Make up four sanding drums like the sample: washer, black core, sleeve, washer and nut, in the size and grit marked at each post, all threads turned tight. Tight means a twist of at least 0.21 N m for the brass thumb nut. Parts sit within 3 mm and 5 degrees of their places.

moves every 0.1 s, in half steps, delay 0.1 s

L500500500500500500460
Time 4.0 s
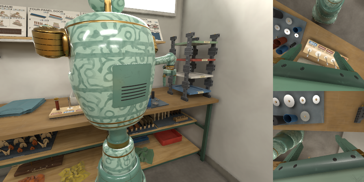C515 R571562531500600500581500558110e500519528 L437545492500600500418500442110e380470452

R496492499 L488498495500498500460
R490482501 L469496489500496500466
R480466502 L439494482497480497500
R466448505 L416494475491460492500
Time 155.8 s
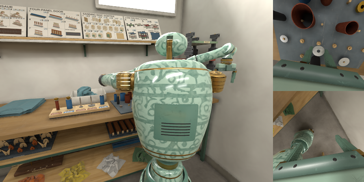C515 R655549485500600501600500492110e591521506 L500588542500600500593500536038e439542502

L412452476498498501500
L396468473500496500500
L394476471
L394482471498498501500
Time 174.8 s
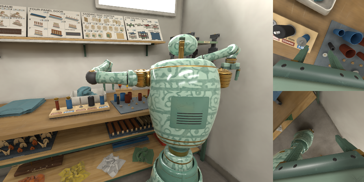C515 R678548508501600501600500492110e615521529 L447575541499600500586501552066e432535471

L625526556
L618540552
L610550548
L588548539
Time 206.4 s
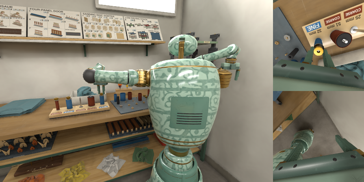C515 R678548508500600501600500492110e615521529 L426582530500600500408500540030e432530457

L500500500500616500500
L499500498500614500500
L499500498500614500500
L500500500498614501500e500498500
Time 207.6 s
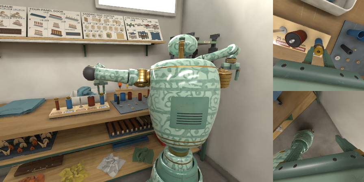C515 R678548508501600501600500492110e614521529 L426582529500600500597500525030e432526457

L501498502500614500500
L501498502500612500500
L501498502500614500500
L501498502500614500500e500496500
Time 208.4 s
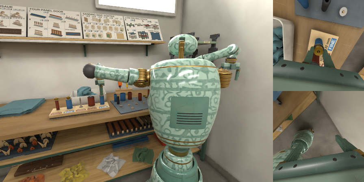C515 R678548508500600501600500492110e615521529 L426582530500600500518500402030e433522457

L503498501500614500500
L503498501500614500500
L502498499498606501500
L502498499498568501500
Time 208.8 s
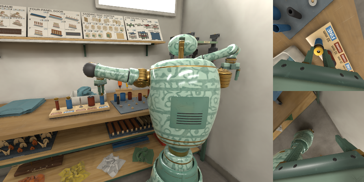C515 R678548508501600501600500492110e615521529 L426582530500600500441500420030e433520457

hold
L502498499500504500500
hold
hold
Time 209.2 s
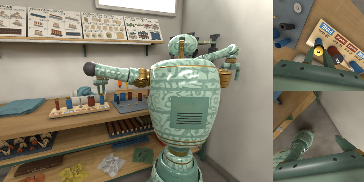C515 R678548508501600501600500492110e615521529 L426582530500600500425500434030e433520457

L502498499500500500510
L502498499500500500508
hold
hold
L500498500500492500500e499508503
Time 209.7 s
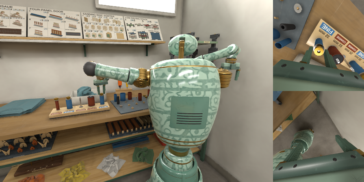C515 R678549508500600501600500492110e615521529 L426582530500600500425500434038e433520457

L500498500500454500500e498512501
L500500500500412500500
L499500498500390500500
L499500498502386499500
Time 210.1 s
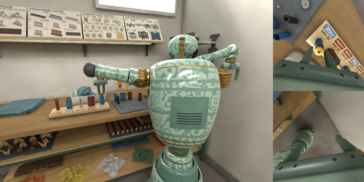C515 R678548508500600501600500492110e615521529 L426582530500600499459499409038e433522458

L499500498503386501500e498510494
L500500500501386502500
L500498500500386500500
L500500500502386499500
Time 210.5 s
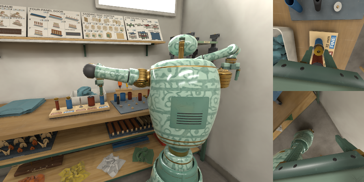C515 R678548508500600501600500492110e615521529 L426582530500600499539500408038e432524457

L501500497502386499500e499510496
L501498497500388500500
L500498500500388500500
L500500500501386502500
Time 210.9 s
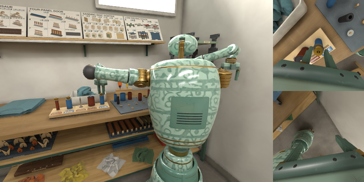C515 R678548508500600501600500492110e615521529 L426582530500600500594499466038e432525457

L500500500501386502500
L501498497502386499500e498512501
L499498498502386499500
L499500498500386500500
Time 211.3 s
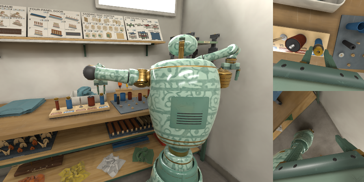C515 R678548508500600501600500492110e615521529 L426582530500600500589500546038e432527457

L502502499500388500500
L502500499500388500500
L500498500500386500500e499512503
L499498498500386500500
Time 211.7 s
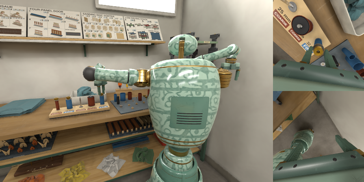C515 R678549508500600501600500492110e615521529 L426582530500600500528500596038e432528457

L500500500500386500500
L501500497500386500500
L502500499500388500500
L499498498500386500500e499508498
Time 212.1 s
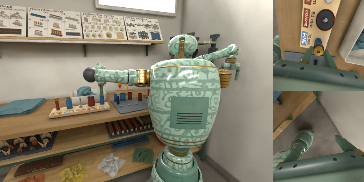C515 R678548508500600501600500492110e615521529 L426582530500600500448500586038e432529457

L500500500500386500500
L500500500500386500500
L500500500500388500500
L499498498500394500484e499510498
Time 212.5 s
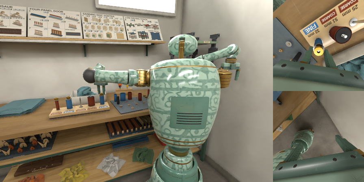C515 R678548508500600501600500492110e615521529 L426582530500600500402500520038e432531457

L501498497500432500500
L502498499500474500500
hold
L502498499500508500500
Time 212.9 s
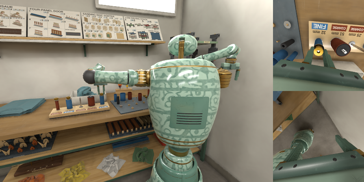C515 R678548508501600501600500492110e615521529 L426582530500600500402500479030e431532457

L502498499500546500490
L502498499500588500500
L502498499500610500500
L500498500500612500500e500498500
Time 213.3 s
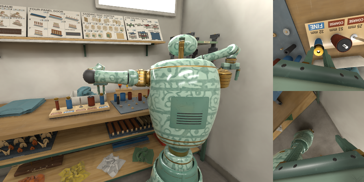C515 R678548508501600501600500492110e615521529 L426582530500600500402500521030e432530457

L500498500500612500500
L500498500500614500500
L500498500500614500500
L500498500500614500500
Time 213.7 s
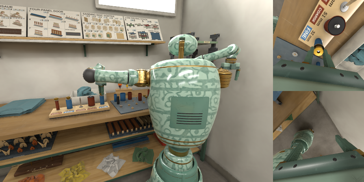C515 R678548508500600501600500492110e615521529 L426582530500600500449500586030e432529457

L500498500500614500500e500498500
L500498500500614500500
L500498500500614500500
L500498500500614500500
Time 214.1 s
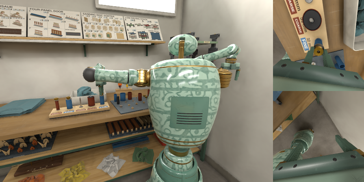C515 R678548508501600501600500492110e615521529 L426582530500600500528500596030e432528457

L500498500500614500500
L500498500500614500500e500498500
L500498500500614500500
L501498502500614500500
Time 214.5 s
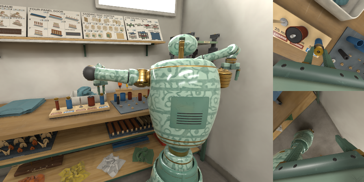C515 R678548508501600501600500492110e615521529 L426582530500600500590500544030e432527457

L500498500500614500500
L500498500500614500500
L500498500500614500500e501496497
L500498500500614500500
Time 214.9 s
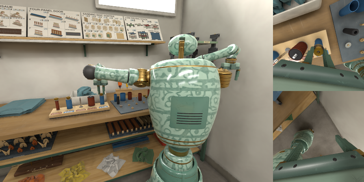C515 R678549508500600501600500492110e615521529 L426583530500600500593500464029e432525457

L500498500500614500500
L500498500500614500500
L500498500500614500500e501496502
L500496500498614501500
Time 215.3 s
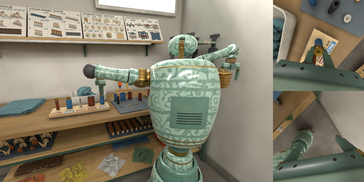C515 R678548508501600501600500492110e615521529 L426583530500600500537500407029e433523457

L500496500498614501500
L500496500500614500500e501494502
L500496500500614500500
L500496500500606500500
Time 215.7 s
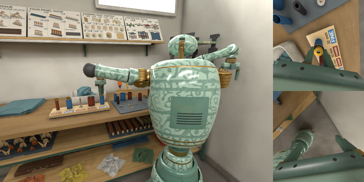C515 R678548508501600501600500492110e615521529 L426583529500600500457500410029e433522457

L501496502500568500500
hold
L501496502500504500500
hold
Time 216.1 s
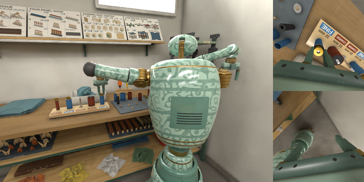C515 R678548508501600501600500492110e615521529 L426583529501600500425500434029e433521457

hold
L500498500500500500500
hold
hold
hold
L500500500500500500500
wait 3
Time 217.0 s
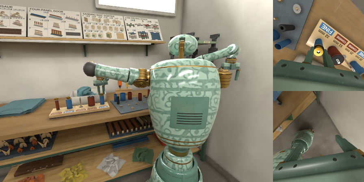C515 R678548508500600501600500492110e615521529 L426583529501600500424500435029e433520457

L500500500500500500510
L500500500500500500508
L500500500500498500500
L500498500501466502500
L500496500501420502500
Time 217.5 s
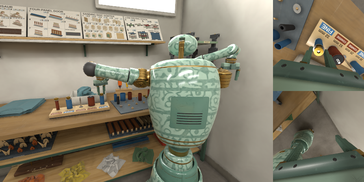C515 R678549508500600501600500492110e615521529 L426583530501600500426500433037e433521457

L500496500500390500500
L500498500500380500500e498512501
L500498500500380500500
L501498497502380499500
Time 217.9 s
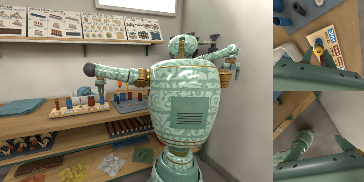C515 R678549508500600501600500492110e615521529 L426582530500600499494499400037e433522458

L499500498503380501500
L499500498500380500500e497512499
L500500500500380500500
L500500500500378500500
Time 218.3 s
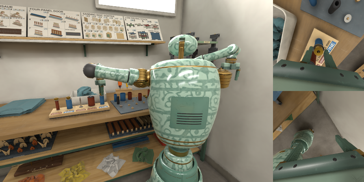C515 R678548508500600501600500492110e615521529 L426582530501600500572499431037e432524457

L502500499501378502500
L501498497503380501500e499510496
L501498497502380499500
L500498500502378499500
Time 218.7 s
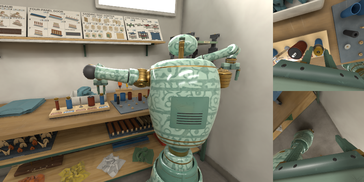C515 R678549508500600501600500492110e615521529 L426582530500600500599500511037e432526457

L500500500500380500500
L500500500500380500500
L499500498500380500500e499510503
L499500498500378500500
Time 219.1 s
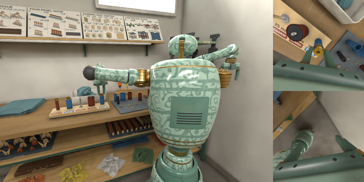C515 R678549508500600501600500492110e615521529 L426582530500600500555500583037e432527457

L500498500500380500500
L502500499500380500500e499510503
L502500499500380500500
L501500497501380502500
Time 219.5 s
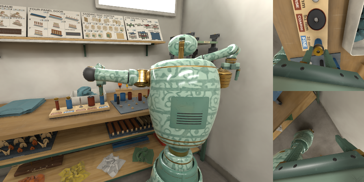C515 R678548508500600501600500492110e615521529 L426583530500600500472500596037e432529457

L499500498500378500500
L499498498500378500463e499512503
L500498500500410500500
L500500500500458500500
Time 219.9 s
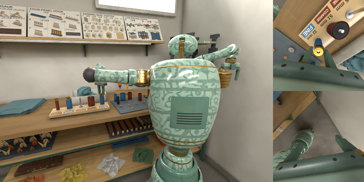C515 R678548508500600501600500492110e615521529 L426582530500600499409500541030e432530457

hold
hold
L500500500500528500500
L500500500500572500500
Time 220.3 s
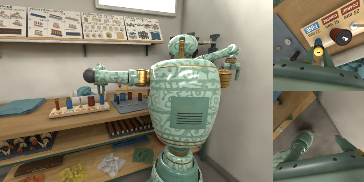C515 R678549508500600501600500492110e615521529 L426582530500600499406500534030e432530457

L500500500500604500500
L500500500500612500500
L500498500500612500500e501494502
L500498500500612500500
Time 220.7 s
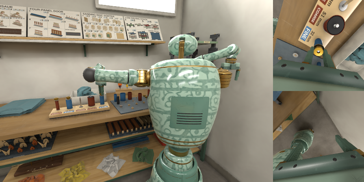C515 R678549508500600501600500492110e615521529 L426583530500600500451500587030e432528457

L500498500500614500500
L500498500500612500500e500496500
L500498500500594500500
L500498500500566500500
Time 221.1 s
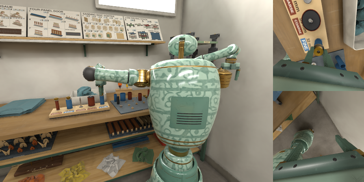C515 R678548508501600501600500492110e615521529 L426583530500600500529500596030e432527457

L500498500500546500500
L500498500500538500500
L500498500500536500500
L500498500500536500500
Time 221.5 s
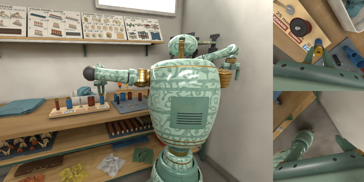C515 R678548508500600501600500492110e615521529 L426583530500600500560500580030e432527457

L500498500500556500500
L500498500500586500500e500500500
L500498500500606500500
L500498500500612500500
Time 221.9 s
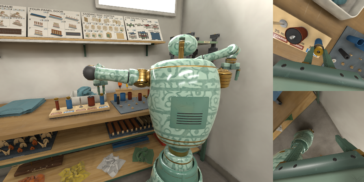C515 R678548508500600501600500492110e615521529 L426583530501600500590500543030e432526457

L500498500500612500500
L500498500500612500500e501496502
L500498500500614500500
L500498500500614500500
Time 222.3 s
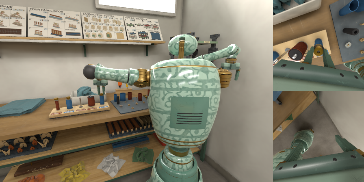C515 R678549508500600501600500492110e615521529 L426583530501600500593499464031e432525457

L499500498500472500500
hold
hold
hold
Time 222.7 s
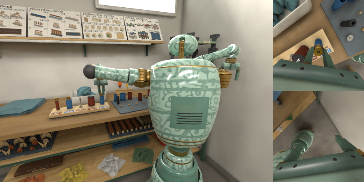C515 R678548508500600501600500492110e615521529 L426583530501600500594499465029e432524457

hold
L499500498500516500500
L499500498500532500500
L499500498500540500500e499504498
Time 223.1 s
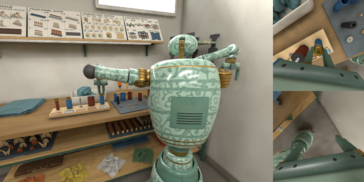C515 R678549508500600501600500492110e615521529 L426583530501600500591499459029e432524457

L499500498500542500500
L499500498500544500500
L499500498498542501500
L500500500498542501500
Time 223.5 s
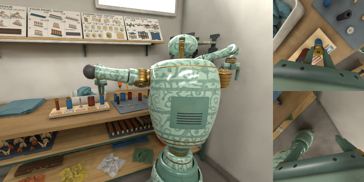C515 R678549508500600501600500492110e615521529 L426583530501600500576499435030e432524457

L500500500500544500500
L500500500500544500500
L500498500500538500500
L500498500500524500500
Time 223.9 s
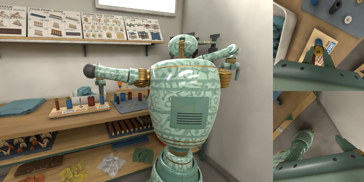C515 R678549508500600501600500492110e615521529 L426583530500600499553499415030e432523458

hold
hold
hold
hold
L500498500500500500512
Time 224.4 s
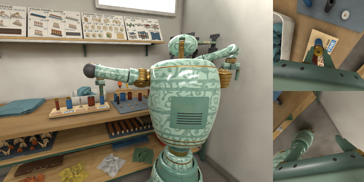C515 R678548508500600501600500492110e615521529 L426583530500600499546499411030e433523457

hold
hold
hold
L502488499
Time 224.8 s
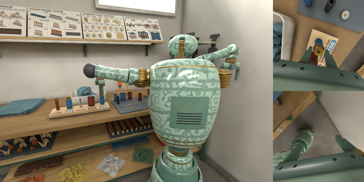C515 R678548508500600501600500492110e615521529 L426583530500600499546499411042e433523458

L502468499
L517458501500500500527
L547460502e500502500
L582476505500498500500e498512507
